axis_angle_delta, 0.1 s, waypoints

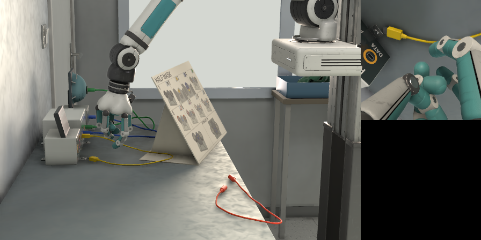R 696 137 74, 20 -3 -98, -15 99 -6, 32, tips 0 31 90, 29 -10 146, 18 24 146, 7 -8 129, 18 4 106. Base. Camera 616 1827 515, -8 -97 -22, -100 8 1

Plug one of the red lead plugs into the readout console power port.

position: -3.4 8.3 1.0; rotation: -0.03 -0.07 -1.00 26.2; gripper: 3.6; thumb: 0.0 -0.3 1.0; index: 0.0 0.0 0.0; middle: 0.0 0.0 0.0; ring: 0.4 -0.7 -0.9; little: 0.3 0.4 -1.0
base: 0.0 0.0 0.0
